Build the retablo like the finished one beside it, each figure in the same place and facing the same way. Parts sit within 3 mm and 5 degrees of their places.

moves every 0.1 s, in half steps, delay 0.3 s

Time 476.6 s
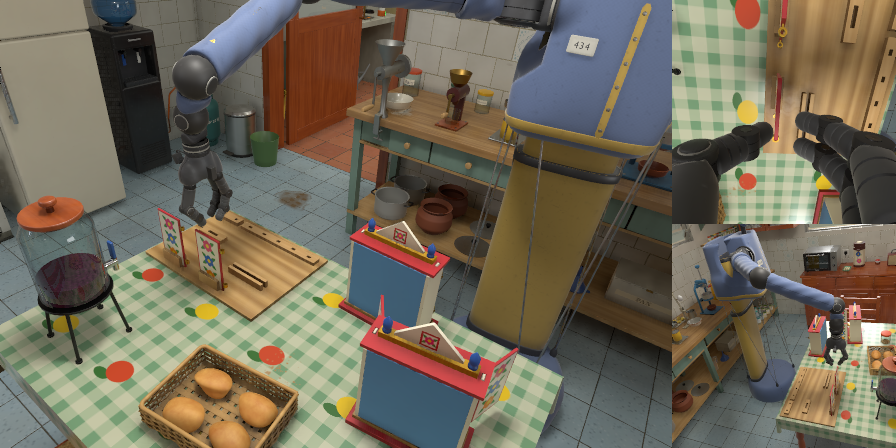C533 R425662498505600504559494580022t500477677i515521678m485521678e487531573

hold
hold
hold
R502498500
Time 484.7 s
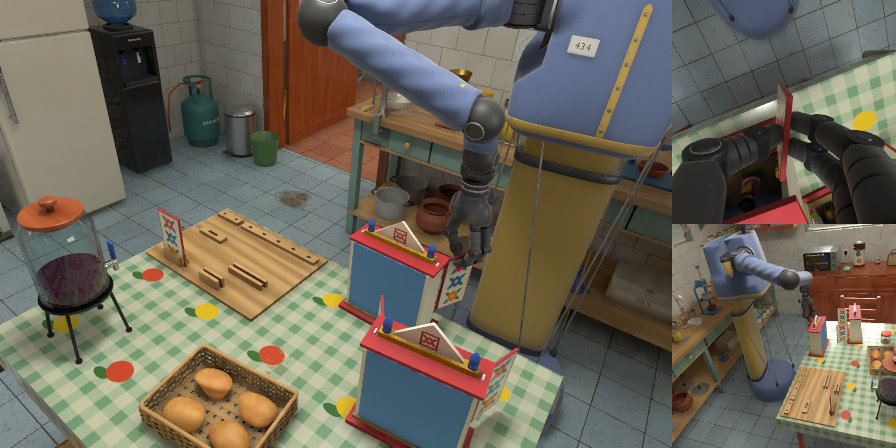C533 R587669476504600494547493412000t500489674i515512677m485512677e497545533

R504508499
R504508499
R502508500
hold
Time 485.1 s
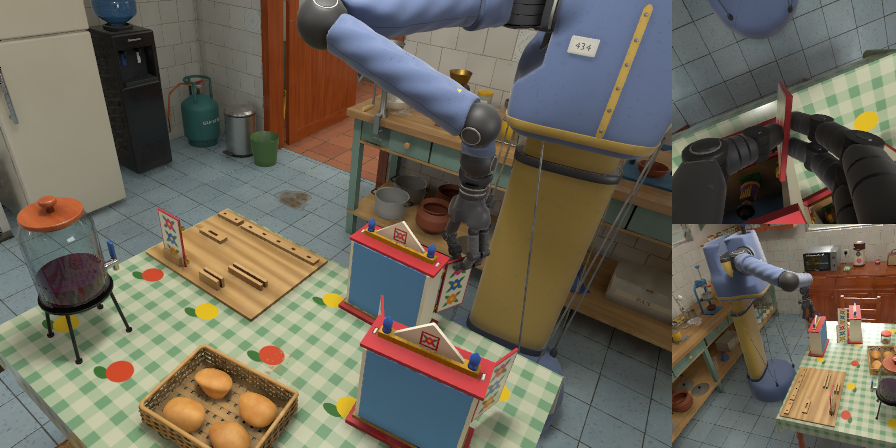C533 R587672476505600494547492412000t500489674i515512677m485512677e497547533

R503500503
R504498501
hold
hold
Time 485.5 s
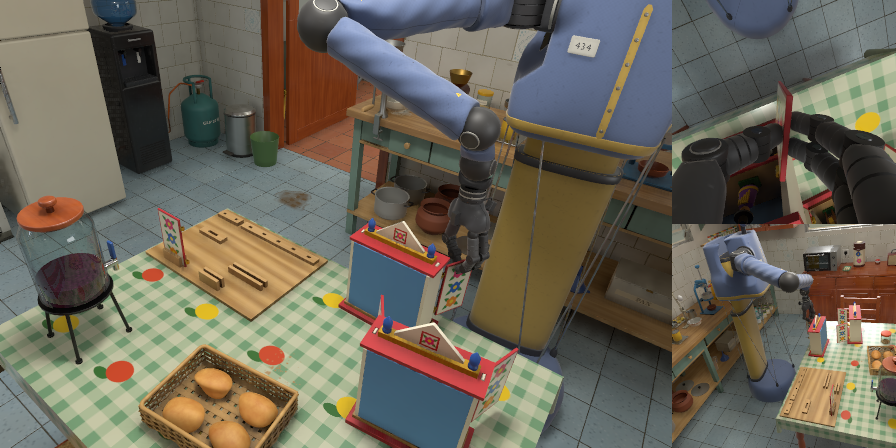C533 R587673476504600494547492412000t500489674i515512677m485512677e497548533

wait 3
Rt500509496i500492497m500492497
Rt500501500i500499500m500499500
Rt500498500i500501500m500501500
R502498500t500497500i500503500m500503500
Rt500497500i500503500m500503500
Rt500498500
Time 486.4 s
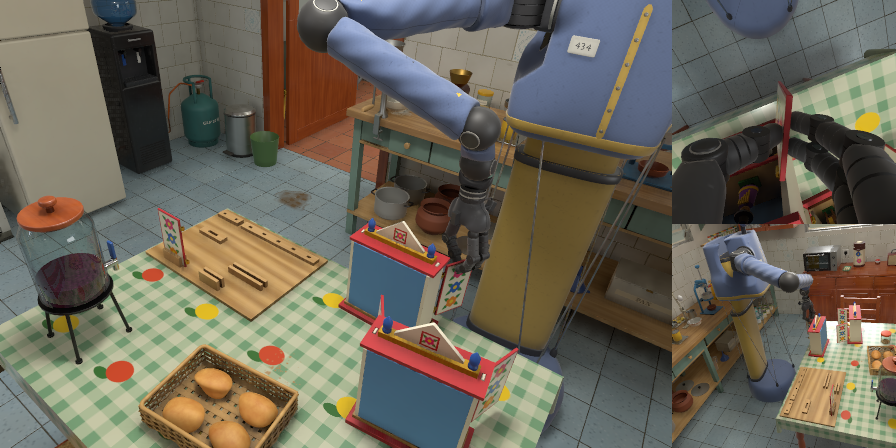C533 R587673476504600494547492412003t500488675i515513677m485513677e497548533

Rt500498500i500502500m500502500
Rt500497501i500502500m500503500
R504490501t500492502i500506501m500507501
R504478501i500506501
R499458504500498500500t500494501
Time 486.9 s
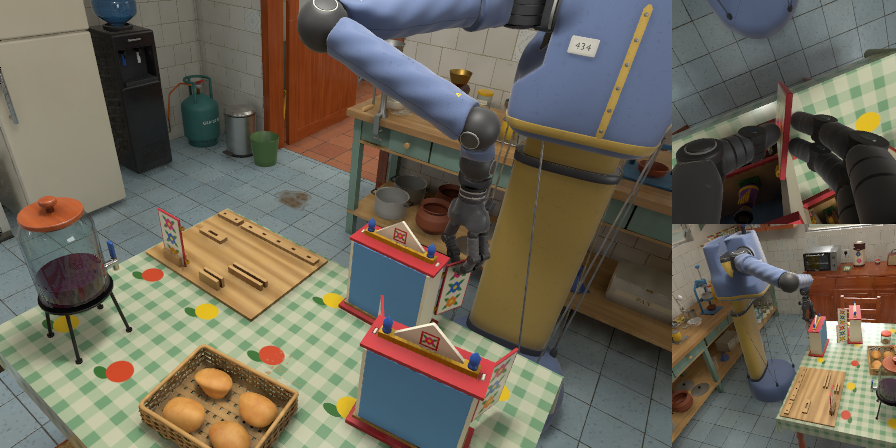C533 R587673476504600494547492412009t500484675i515516677m485516677e497548533

R490434506500496500500
R467424516502488500500t500499500i500501500m500499500
R436428533502476500500i500499500m500499500
R410432545502468500500t500501500i500499500e467446628
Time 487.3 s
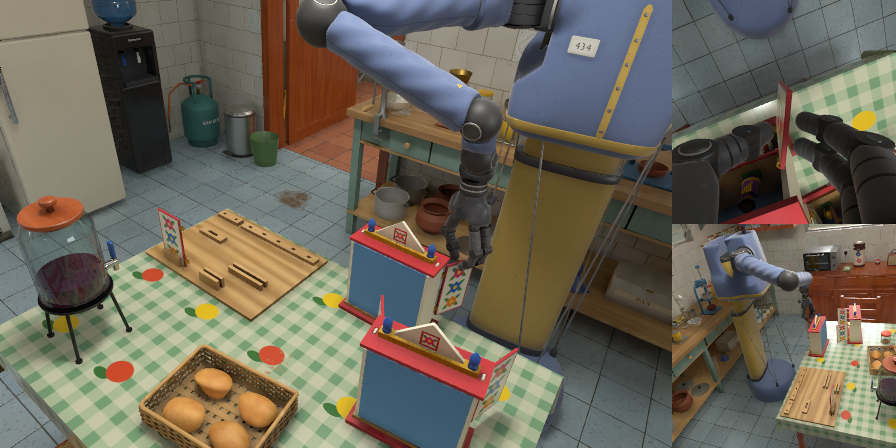C533 R586665476505600494549492413023t500477677i515522678m485522678e496543536

R403434550500464502500e471446639
R397438548500462502500e481456638
R395444546501462502500e485470639
R390452542501462502500e493478632
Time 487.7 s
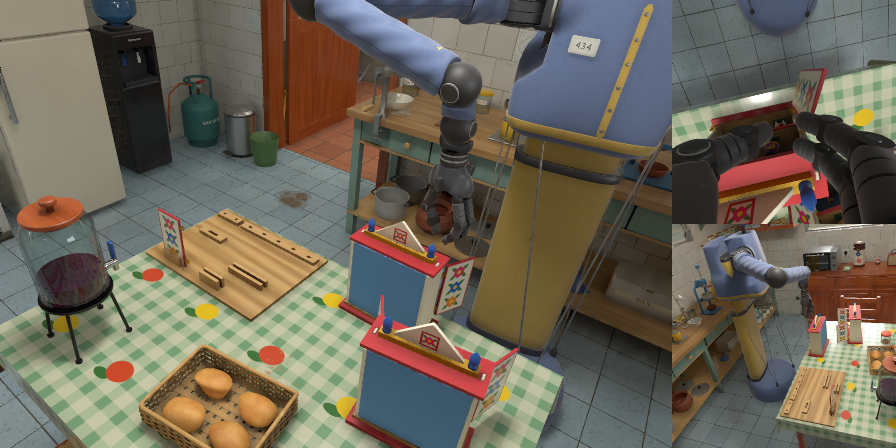C533 R571652483506600495563493423022t500477677i515521678m485521678e491535552

R385462539501462502500e501486618
R379478539501462502500e505494609
R377488537501462502500
R375498530501462502500
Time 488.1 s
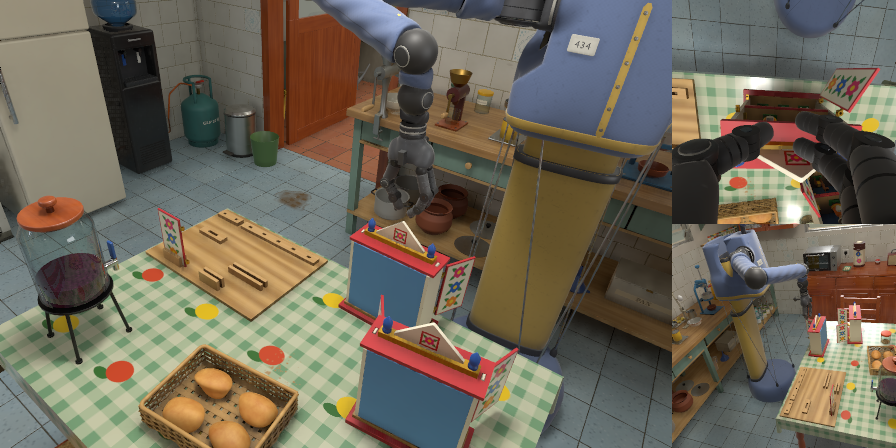C533 R544641493507600496584492447021t500477677i515521678m485521678e487526587

R374508526501462504500
R374514526501462504500
R376516526501464504500e506506534
R374516526501464504500e504500524
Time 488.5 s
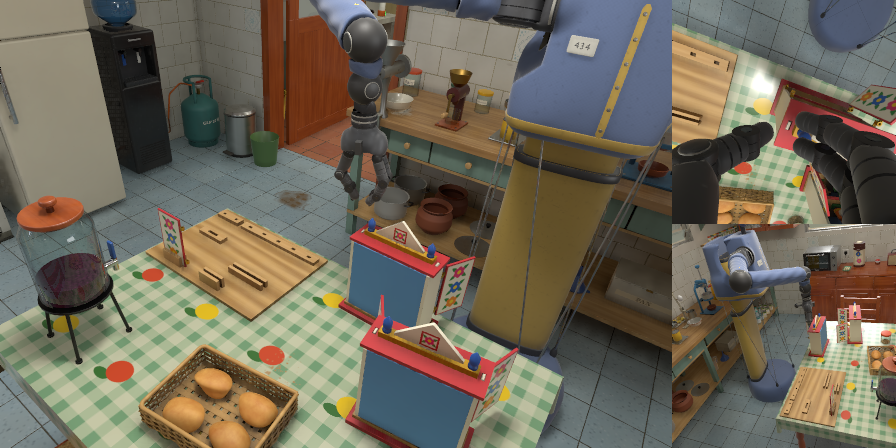C533 R520640499508600498595492469021t500477677i515521678m485521678e488527600

R372516523501464504500e501502511
R374516524501464504500e500502502
R374518524499464504500e499502496
R374518526499462504500m500501500e499504489
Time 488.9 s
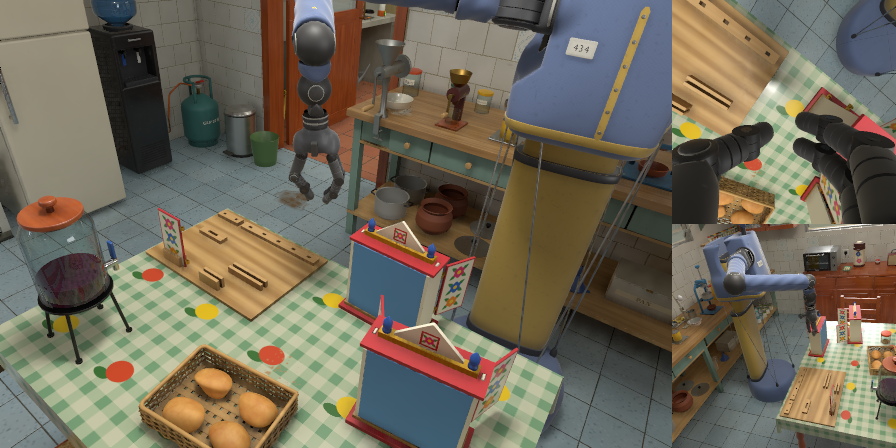C533 R493644504508600500600492495021t500477677i515521678m485521678e489528608

R372516525501462504500e495500478
R374516524501464504500
R372514523501464504500
R374518526501464504500
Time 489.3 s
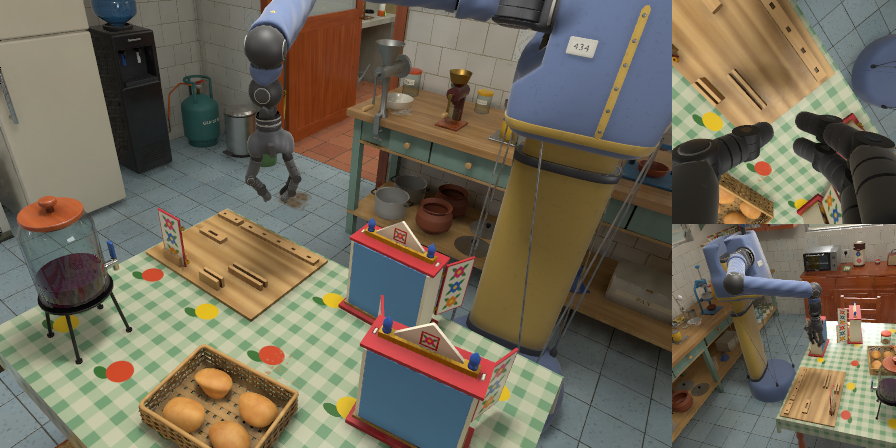C533 R465648509508600501597492522021t500477677i515521678m485521678e489528609

R374516524501464504500e492502436
R374516524501462504500e492500419
R375514522501462504500
R378514525501464504500
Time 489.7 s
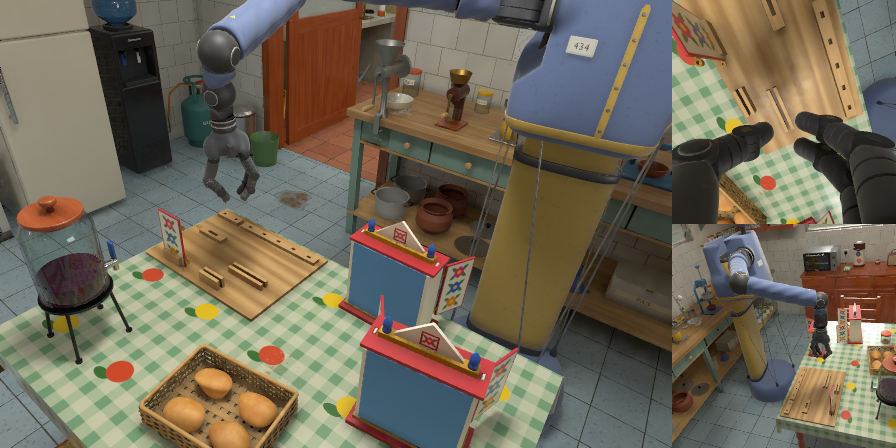C533 R434652515507600503587492549022t500477677i515521678m485522678e487529598

R385514522501466504500
R394516520501470504500e502538372
R411528517501474504500e511556369
R431536511501480504500
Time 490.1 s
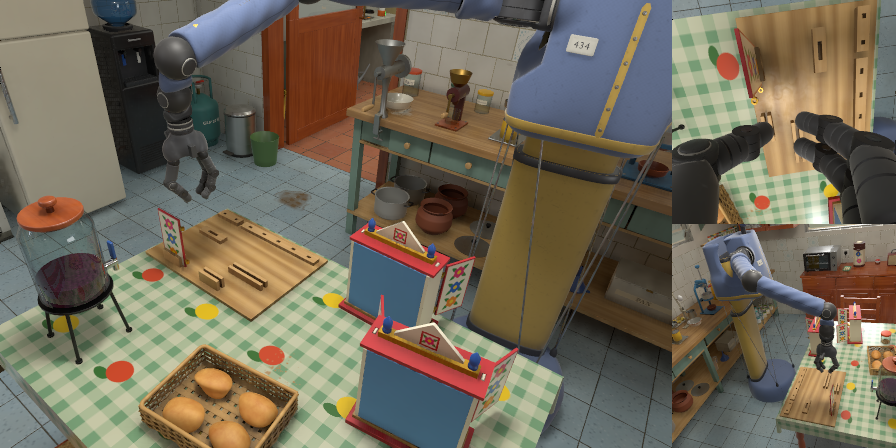C533 R411656519506600503573493568022t500477677i515521678m485522678e487530585

R462536505501488504500
R490528499501494504500
R504514499
hold
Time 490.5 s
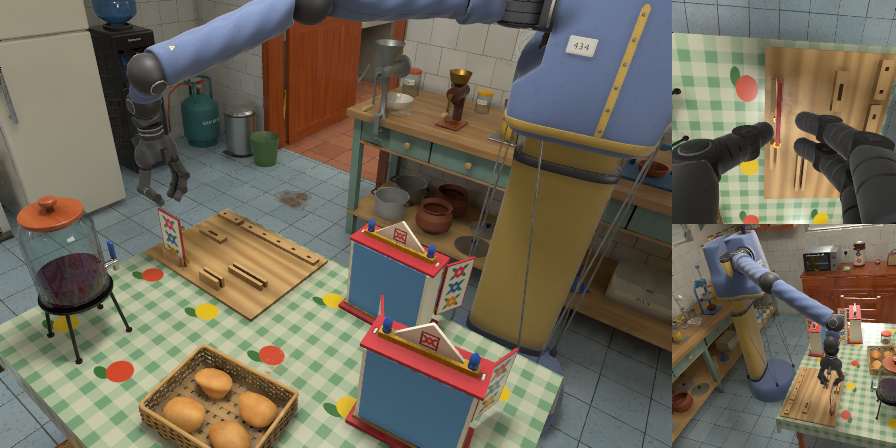C533 R393663522505600504561494579022t500477677i515521678m485522678e489539562

hold
hold
R512508501e509538482
R516520502500502502500e507546489
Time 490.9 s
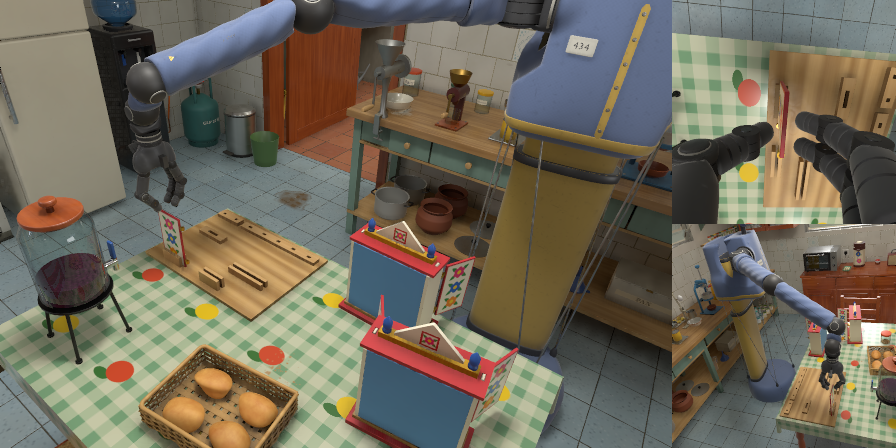C533 R392666521504600504559494580022t500477677i515521678m485522678e489543558

R515538506e510556478
R511544507t500504500i500497500m500496500e516562461
R510542502t500505498i500496499m500496499
R508524502t500503500i500497500m500497500
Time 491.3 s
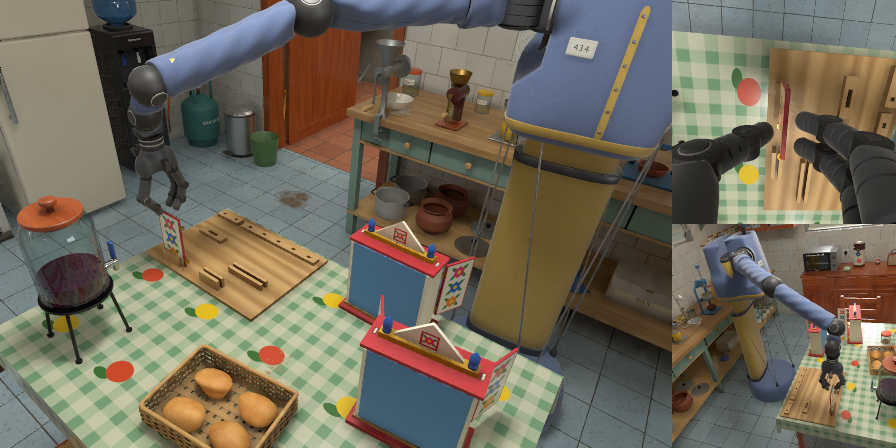C533 R393670521503600504560495580022t500477677i515521678m485522678e489547559

R508508500t500506498i500495498m500495498
Rt500513496i500490497m500490497
Rt500502500i500498500m500498500
Rt500505498i500496499m500496499
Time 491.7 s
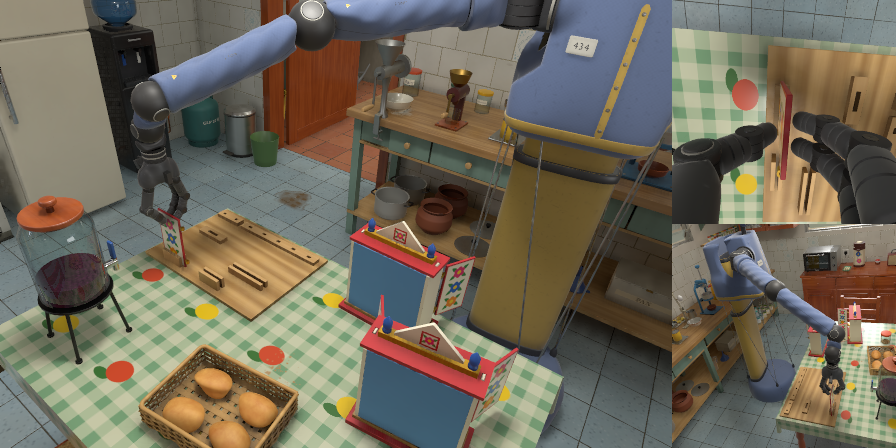C533 R393678521504600504560495580013t500482676i515517678m485518678e491553556

Rt500510495i500491496m500491496
Rt500518491i500485494m500485494
Rt500516492
Rt500516492
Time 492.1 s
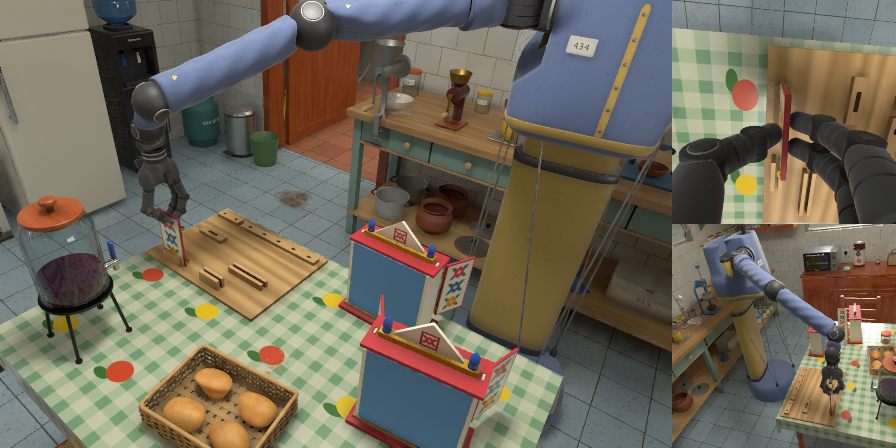C533 R393677521503600504560495580004t500487674i515513677m485514677e491553556

Ri500486495m500487495
Rt500517492
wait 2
R514496503
R516494504
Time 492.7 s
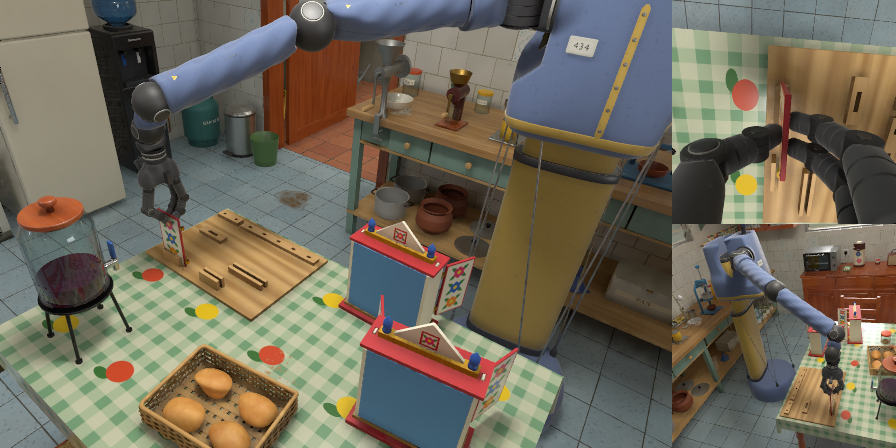C533 R393677521503600504560495580000t500489674i515511676m485512676e491553556

R516494504
hold
hold
R507494504
